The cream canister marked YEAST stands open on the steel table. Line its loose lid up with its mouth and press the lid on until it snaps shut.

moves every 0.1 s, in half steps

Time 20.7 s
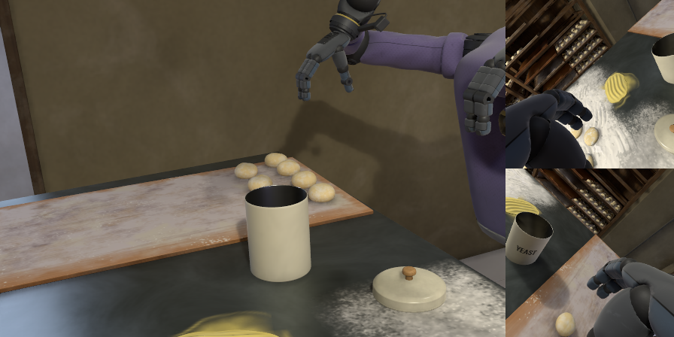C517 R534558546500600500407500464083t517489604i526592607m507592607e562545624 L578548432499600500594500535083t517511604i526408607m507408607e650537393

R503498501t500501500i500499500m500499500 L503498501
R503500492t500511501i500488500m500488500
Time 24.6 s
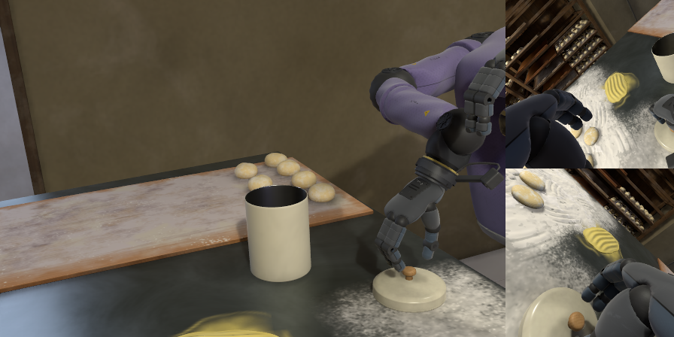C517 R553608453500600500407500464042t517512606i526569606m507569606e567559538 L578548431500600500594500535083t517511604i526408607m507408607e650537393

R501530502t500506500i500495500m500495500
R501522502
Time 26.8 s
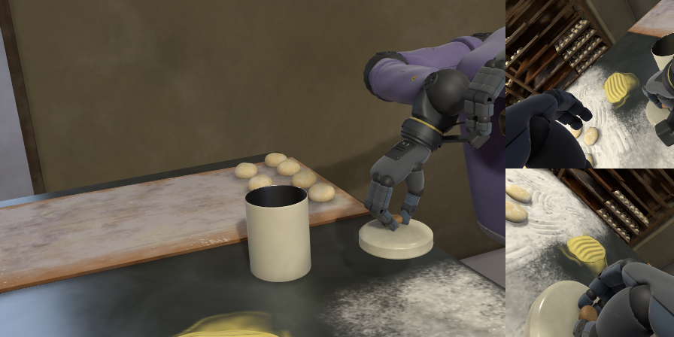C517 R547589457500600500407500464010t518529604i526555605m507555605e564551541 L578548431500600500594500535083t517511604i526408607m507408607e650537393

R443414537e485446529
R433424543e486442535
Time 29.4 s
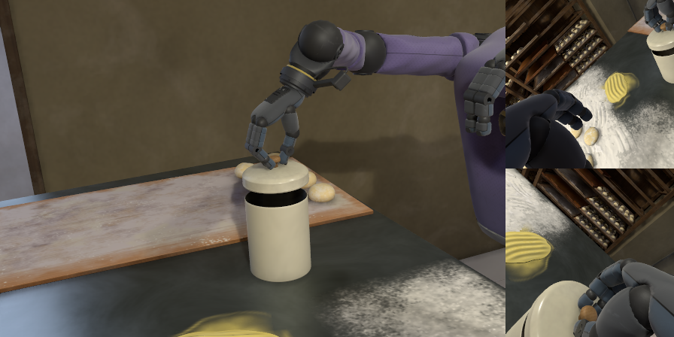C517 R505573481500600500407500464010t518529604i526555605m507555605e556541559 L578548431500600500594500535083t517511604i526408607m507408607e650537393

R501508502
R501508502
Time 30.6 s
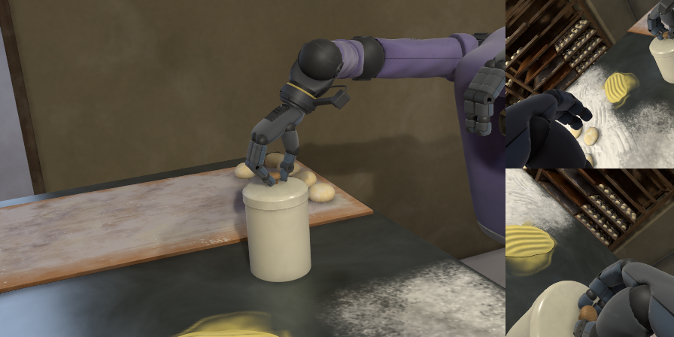C517 R504580481500600500407500464010t518529604i526555605m507555605e556544560 L578548431500600500594500535083t517511604i526408607m507408607e650537393

R501508504
R501508504
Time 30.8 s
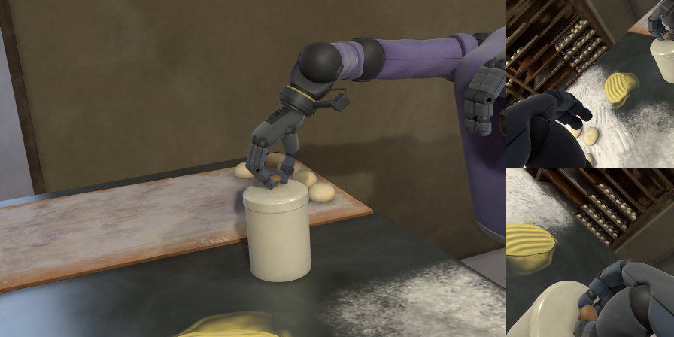C517 R504581481500600500407500464010t518529604i526555605m507555605e555545560 L578548431500600500594500535083t517511604i526408607m507408607e650537393

R503508503
R503508503
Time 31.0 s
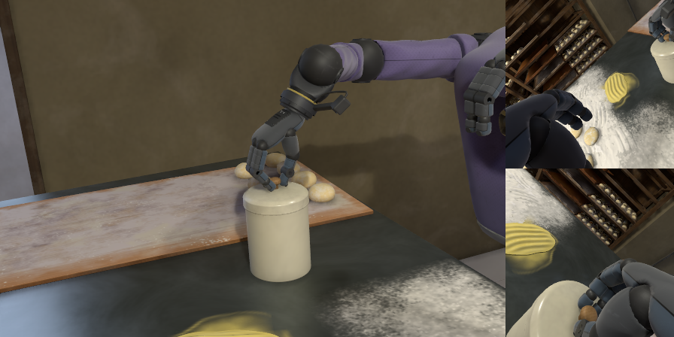C517 R504582481500600500407500464010t518529604i526555605m507555605e555545561 L578548431500600500594500535083t517511604i526408607m507408607e650537393

R501512502
R501514502500500500500
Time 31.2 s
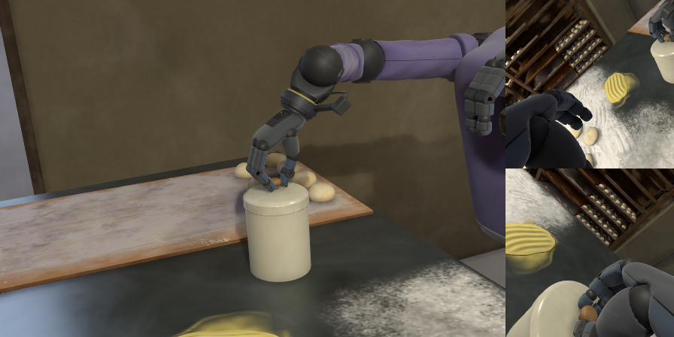C517 R504582481500600500407499464010t518529604i526555605m507555605e555546561 L578548431499600500594500535083t517511604i526408607m507408607e650537393

R501520502
R501524502
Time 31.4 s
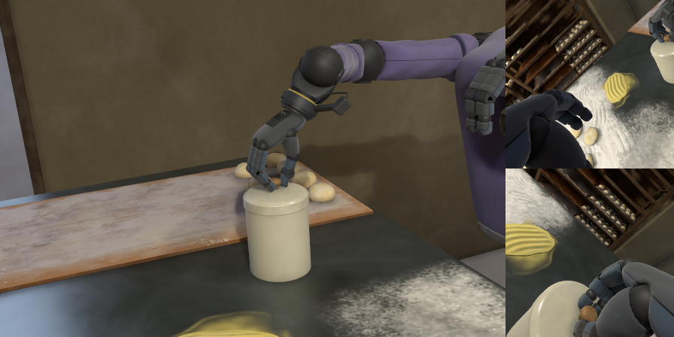C517 R504582481499600499407499464010t518529604i526555605m507555605e555546561 L578548432499600500594500535083t517511604i526408607m507408607e650537393

R501498502500500500500t503526488
R501498502502500499500
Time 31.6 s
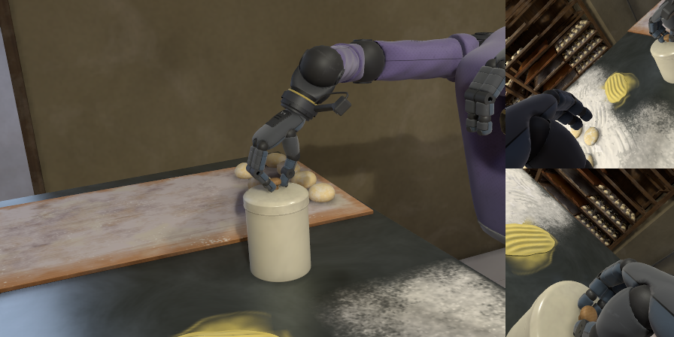C517 R504582481499600499407499464010t518529604i526555605m507555605e555546561 L578548431500600500594500535083t517511604i526408607m507408607e650537393

hold
hold
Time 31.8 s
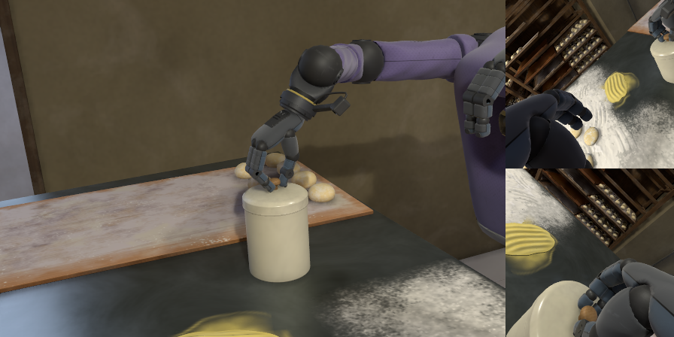C517 R504582481499600500407499464010t518529604i526555605m507555605e555546560 L578548431500600500594500535083t517511604i526408607m507408607e650537393

hold
hold
Rt502519492i500486494m500493498
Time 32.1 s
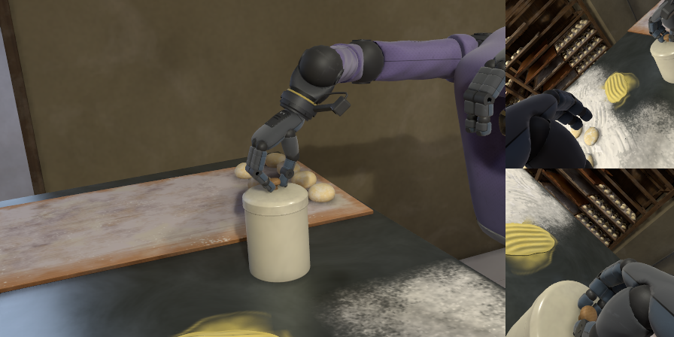C517 R504582481499600500407499464011t518529604i526555605m507555605e555546560 L578548431500600500594500535083t517511604i526408607m507408607e650537393

Rt500506498i500496498m500498499
R503500503t500499500i500501500m500501500
Rt500497500i500504500m500504500
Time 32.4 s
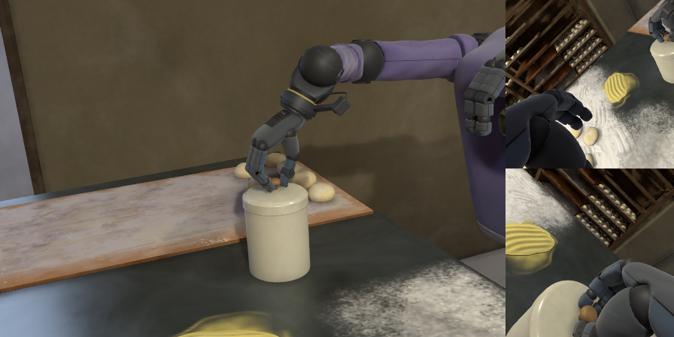C517 R504582481499600500407499464013t518528604i526556605m507556605e555546560 L578548431500600500594500535083t517511604i526408607m507408607e650537393

R503500503t500496500i500504500m500504500
hold
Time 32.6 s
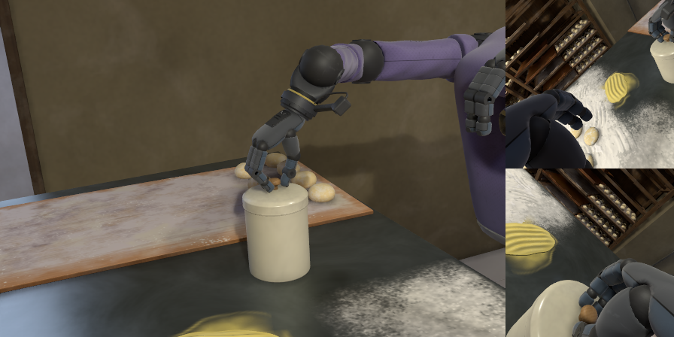C517 R504582481499600500407499464016t518527604i526558605m507558605e555546561 L578548431499600500594500535083t517511604i526408607m507408607e650537393

Rt500496500
Ri500502500m500502500
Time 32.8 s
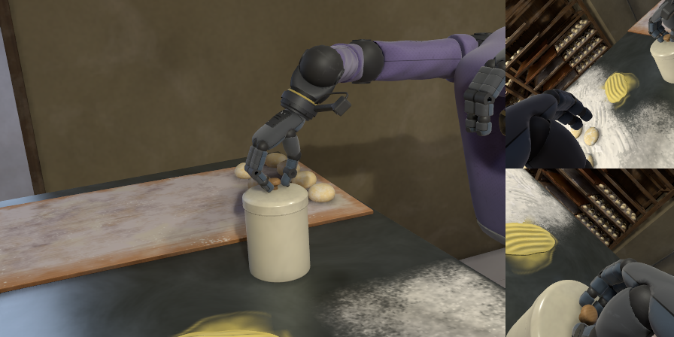C517 R504582481499600500407499464018t518525604i526559605m507559605e555546561 L578548431500600500594500535083t517511604i526408607m507408607e650537393

Rt500487501i500510501m500510501
R501496504t499472501i500525501m500524501
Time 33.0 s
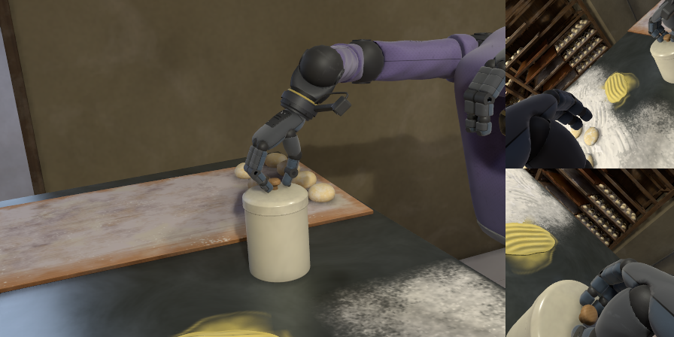C517 R504582481499600500407499464021t518523604i526560605m507560605e555546561 L578548431500600500594500535083t517511604i526408607m507408607e650537393

R501490504t499466500i500531500m500527501
R501480504t499477500i500529498m500526499
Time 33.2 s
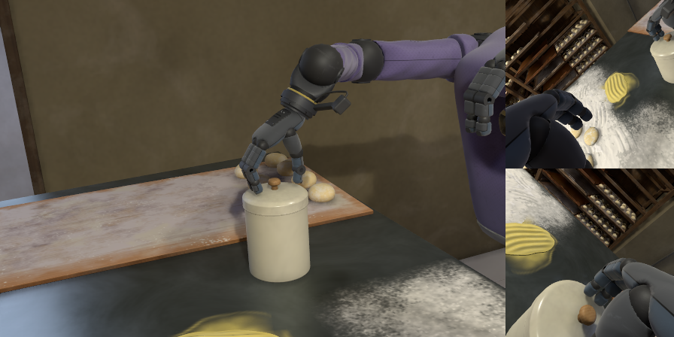C517 R504582482499600500407499464069t517498605i526583606m507583606e555546561 L578548431500600500594500535083t517511604i526408607m507408607e650537393

R505468502t500494500i500509499m500507499
R508452503t500504500i500497500m500496500
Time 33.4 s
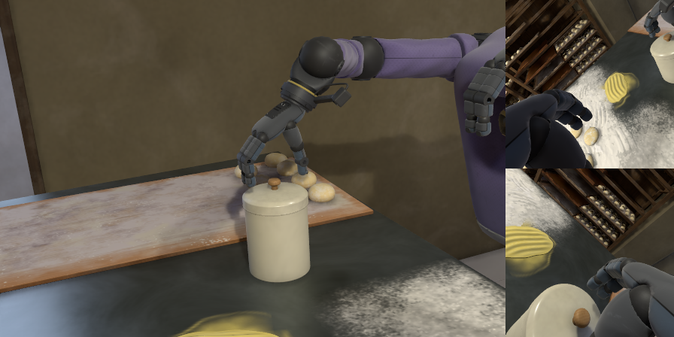C517 R505578482499600500407499464079t517494605i526589605m507589605e555544561 L578548431500600500594500535083t517511604i526408607m507408607e650537393

R512438504t500505501i500492501
R521424509i500494501m500494501
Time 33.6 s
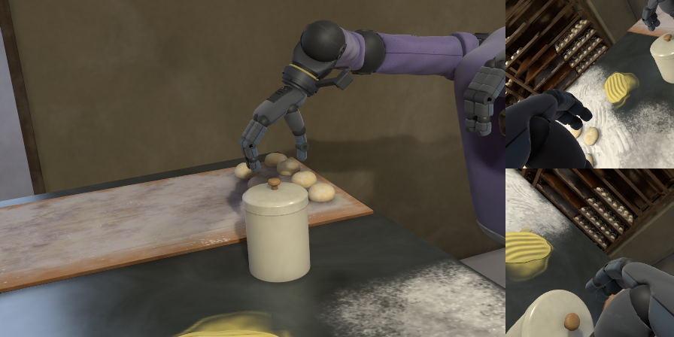C517 R506571482499600500407499465070t517498605i526584606m507584606e556541560 L578548431500600500594500535083t517511604i526408607m507408607e650537393

R531422514
R539428517e504458511
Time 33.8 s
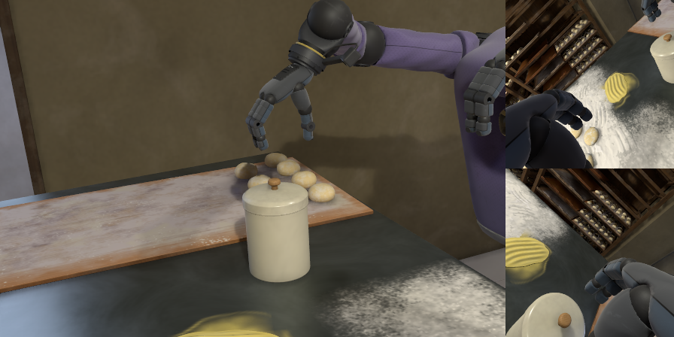C517 R510562483499600500407499464068t517498606i526582606m507582606e556537562 L578548431500600500594500535083t517511604i526408607m507408607e650537393

R541444518
R536462516
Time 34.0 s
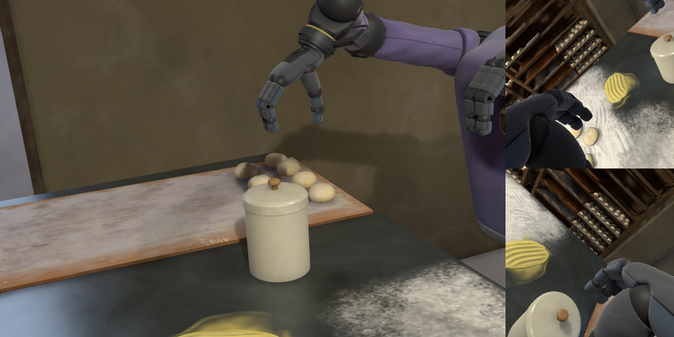C517 R514557485499600500407499464068t517498606i526582607m507582607e557533564 L578548431499600500594500535083t517511604i526408607m507408607e651537393

R526480512
R513488506
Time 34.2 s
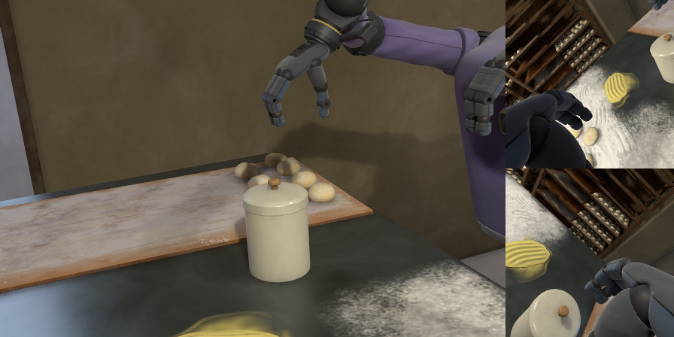C517 R516555486499600500407499465068t517498606i526582607m507582607e556532566 L578548431500600500594500535083t517511604i526408607m507408607e651537393

hold
hold
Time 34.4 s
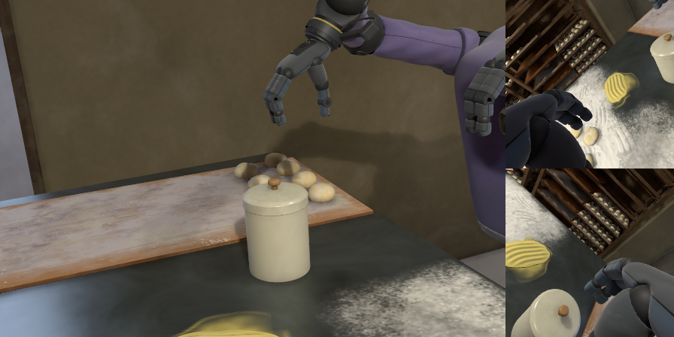C517 R516555486499600500406499465068t517498606i526582607m507582607e557531566 L578548431500600500594500535083t517511604i526408607m507408607e651537393

hold
hold
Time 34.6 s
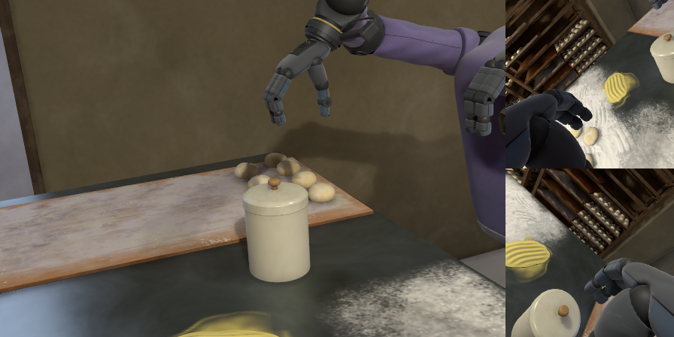C517 R516555486499600500406499465068t517498606i526582607m507582607e557531566 L578548431500600500594500535083t517511604i526408607m507408607e651537393

hold
hold
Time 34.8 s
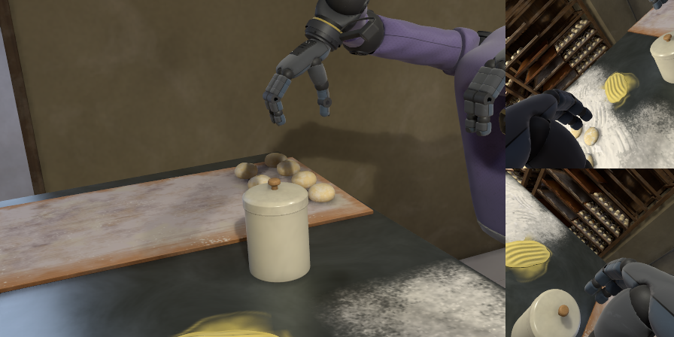C517 R516555486499600500407499465068t517498606i526582607m507582607e557531566 L578548431500600500594500535083t517511604i526408607m507408607e651537393

hold
hold
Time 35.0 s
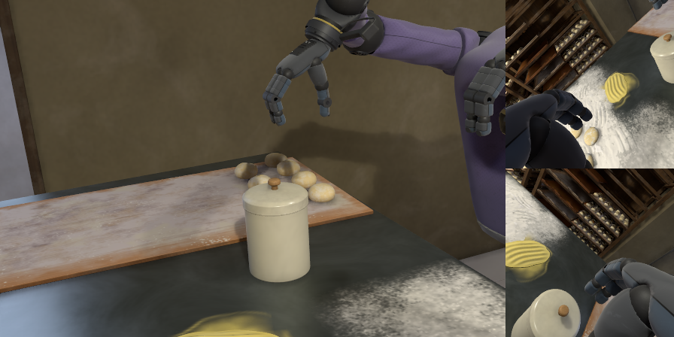C517 R516555486499600500407499465068t517498606i526582607m507582607e557531566 L578548431500600500594500535083t517511604i526408607m507408607e651537393

done
